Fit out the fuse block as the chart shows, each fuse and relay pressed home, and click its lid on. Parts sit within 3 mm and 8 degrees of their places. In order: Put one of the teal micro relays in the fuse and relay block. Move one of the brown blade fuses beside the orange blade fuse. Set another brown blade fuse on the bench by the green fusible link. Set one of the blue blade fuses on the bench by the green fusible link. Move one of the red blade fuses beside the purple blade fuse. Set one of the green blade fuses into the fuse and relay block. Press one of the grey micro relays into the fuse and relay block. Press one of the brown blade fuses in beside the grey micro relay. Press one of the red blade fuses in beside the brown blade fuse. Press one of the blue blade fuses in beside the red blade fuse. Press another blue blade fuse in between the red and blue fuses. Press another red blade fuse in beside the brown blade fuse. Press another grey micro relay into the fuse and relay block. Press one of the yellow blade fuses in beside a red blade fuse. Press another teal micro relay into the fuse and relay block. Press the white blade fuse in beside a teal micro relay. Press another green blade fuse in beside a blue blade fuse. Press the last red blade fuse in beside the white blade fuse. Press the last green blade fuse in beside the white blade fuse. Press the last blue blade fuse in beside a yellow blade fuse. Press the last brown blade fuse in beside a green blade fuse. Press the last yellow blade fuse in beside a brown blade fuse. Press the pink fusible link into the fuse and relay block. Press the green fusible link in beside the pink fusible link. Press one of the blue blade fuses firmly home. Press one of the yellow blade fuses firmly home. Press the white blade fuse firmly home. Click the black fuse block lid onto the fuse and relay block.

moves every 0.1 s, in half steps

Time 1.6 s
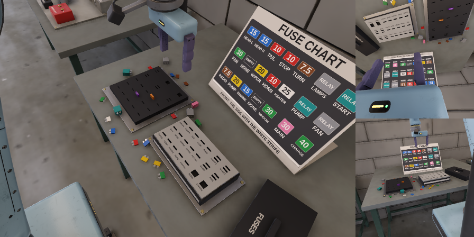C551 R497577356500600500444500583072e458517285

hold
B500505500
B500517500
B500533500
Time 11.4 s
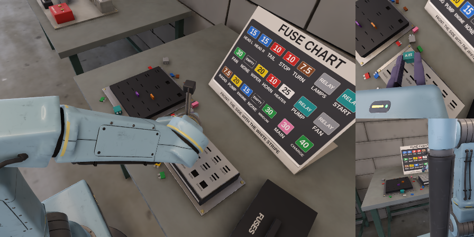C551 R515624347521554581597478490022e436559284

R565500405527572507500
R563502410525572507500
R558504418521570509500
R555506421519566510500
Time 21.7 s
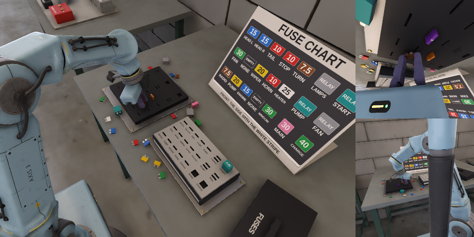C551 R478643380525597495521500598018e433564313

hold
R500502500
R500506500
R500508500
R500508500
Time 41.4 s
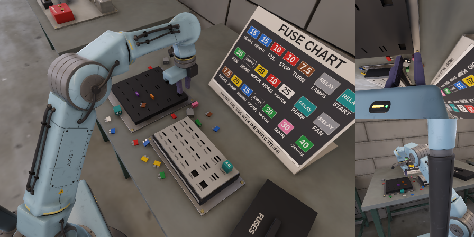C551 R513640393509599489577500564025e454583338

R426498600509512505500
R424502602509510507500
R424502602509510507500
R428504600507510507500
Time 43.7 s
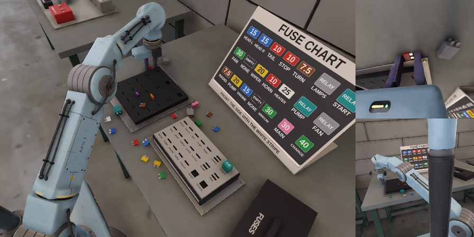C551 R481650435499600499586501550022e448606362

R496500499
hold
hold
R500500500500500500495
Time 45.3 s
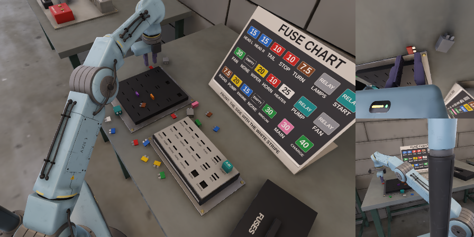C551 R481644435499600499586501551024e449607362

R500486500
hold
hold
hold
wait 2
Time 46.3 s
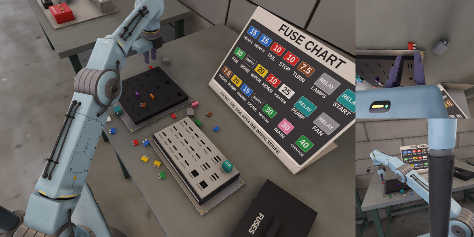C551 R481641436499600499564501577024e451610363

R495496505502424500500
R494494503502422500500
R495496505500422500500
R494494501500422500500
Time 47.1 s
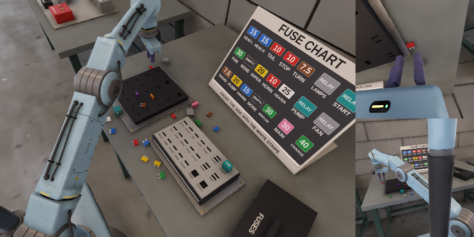C551 R478640436499600500452500588024e451609362

R496498497500422500500
R496498497500422500500
R496500497500422502500
R497498494502422502500
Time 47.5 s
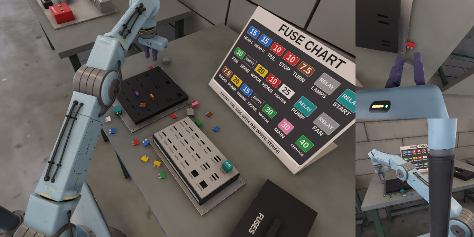C551 R477640436499600499415500552024e451607361

R497498494502422500500
R497498494500424500500
R500500496500424500500
R501502496500422500500
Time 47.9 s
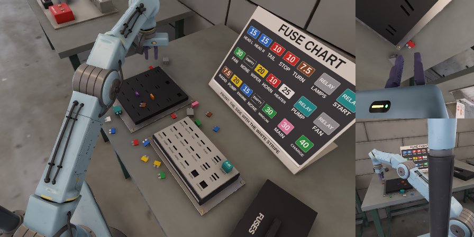C551 R477640435499600499400499496024e452604359

R501500494500426500500
R503502496500436500500
R504506498500462498500
R500510500500484500500
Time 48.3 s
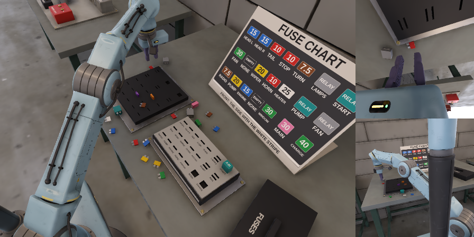C551 R477641434500600498413499451024e453603358

R498508500
hold
hold
hold
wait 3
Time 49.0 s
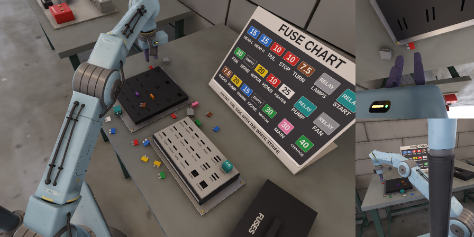C551 R477641434500600498413499450024e453603358

R500514500
R500528500502500500500
R500534502
R500532502
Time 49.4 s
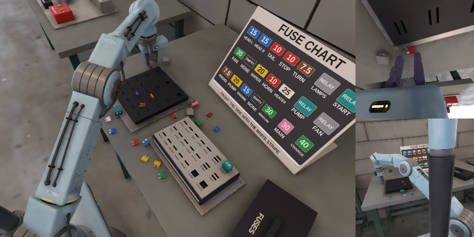C551 R477647434500600499413499450024e454601356

R500528502
R500520500
R500514500
R500514500
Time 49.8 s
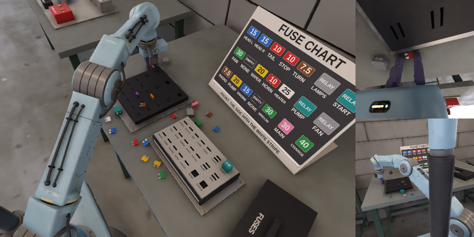C551 R477651434500600499413499450024e454601356

hold
hold
hold
R502504500500498500497
R502504502500498500492
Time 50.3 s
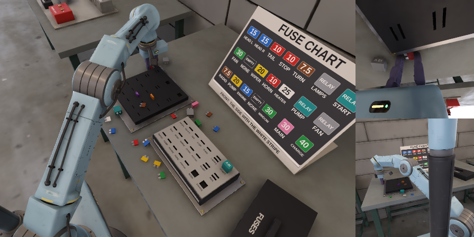C551 R477651434500600500413500450023e454601356

R502504500498500502500
R500504500498500502494
hold
hold
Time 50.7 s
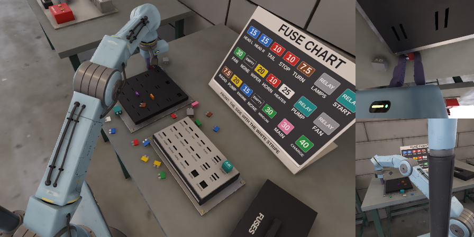C551 R478651434500600499414500450018e454601356

R498484500
R497462494500494500500
R489442473500468500500
R478436452500442500500
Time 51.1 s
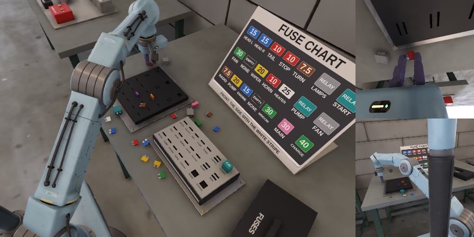C551 R477644432500600499419499441018e453598354

R470446439502428500500
R470464435502424500500
R470478433500424500500
R467486431500424500500
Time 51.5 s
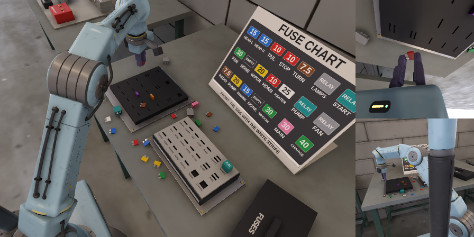C551 R470635418500600500464500407018e452582338

R467494431500424500500
R469498431500424500500
R468508435500424502500
R468516437500426502500
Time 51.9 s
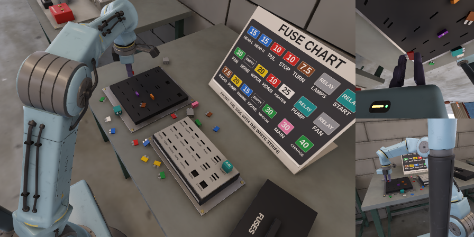C551 R464635404500600500515500401018e450572323

R473528445500440500500
R478538456500454500500
R487534477500474502500
R497522492
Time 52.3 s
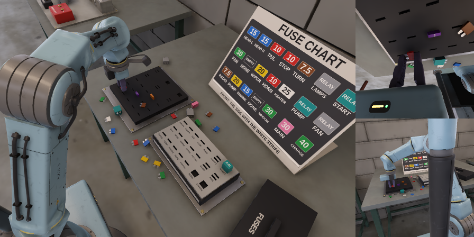C551 R458642393499600500554501416018e448568315

R500510500
R500504500
hold
hold
hold
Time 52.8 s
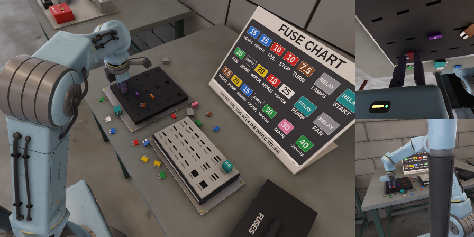C551 R458644393499600500555501416018e449568315

R500504500
R500508500
R500508502
R500506500
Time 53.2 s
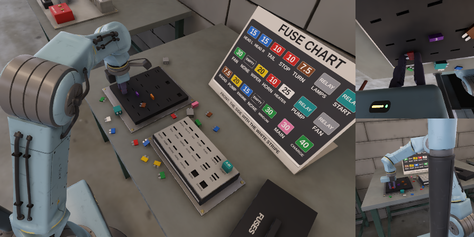C551 R458645393499600500554501416018e449569316

R500506500
R500504500
R500504500
R500500500
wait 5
R500500500500500500510
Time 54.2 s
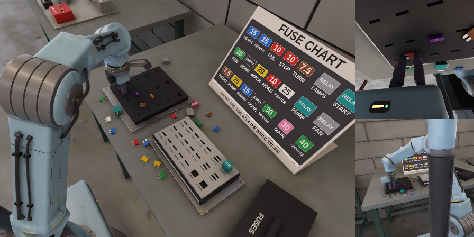C551 R458646393499600500554501416018e449569316

R500500500500500500507
hold
hold
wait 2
R502496498
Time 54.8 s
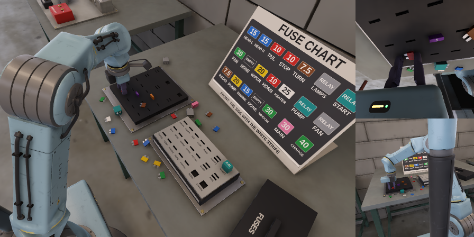C551 R458646393499600500554501416026e449569316

R502492498
R500482500
R498474500
R489472495500508500500
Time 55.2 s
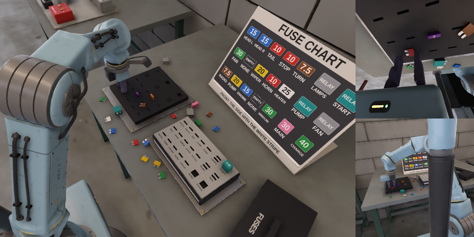C551 R458642393499600501555501416026e448568315

R475474491500520500503
R445480483500540500500
R422490475498556500500
R422506475498552498500
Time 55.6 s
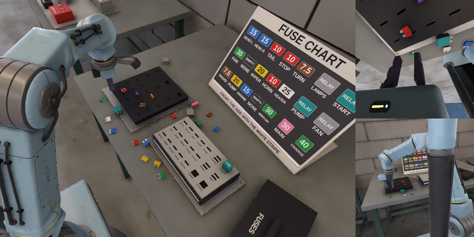C551 R447638389499600500529501404029e441565311

R441520481500540498500
R466522488500522500500
R490516497
hold
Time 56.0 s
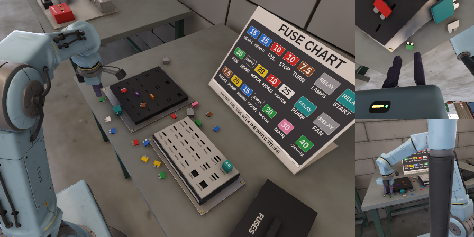C551 R439641387500600500510500401029e437564309

R500502500500500500500
hold
hold
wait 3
R500526500
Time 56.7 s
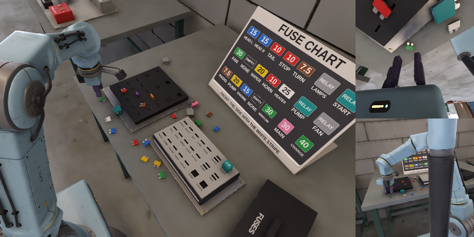C551 R439642387500600500510500401029e437564309

R498548500
R498542500
R498524500
R500514500
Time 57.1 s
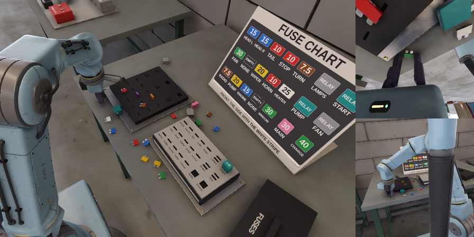C551 R439650387500600500511500401029e439565312

R500510500500500502496
R500504502
hold
R500502504
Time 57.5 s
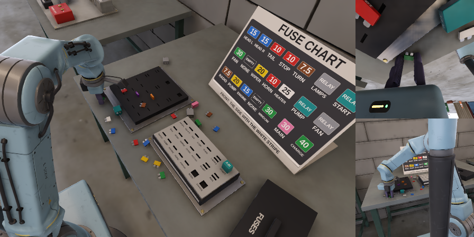C551 R439651387499600500510500401025e439565313

R500502502502500500495
hold
R500502500500500500494
hold
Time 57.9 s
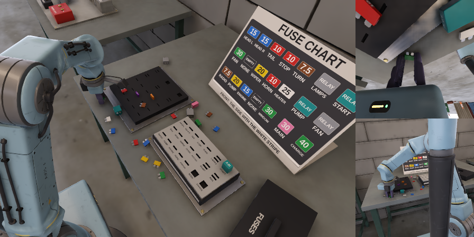C551 R439651387499600501510501401022e439565313

hold
R502482500500500500506
R508460497500506500500
R529446486500534500500
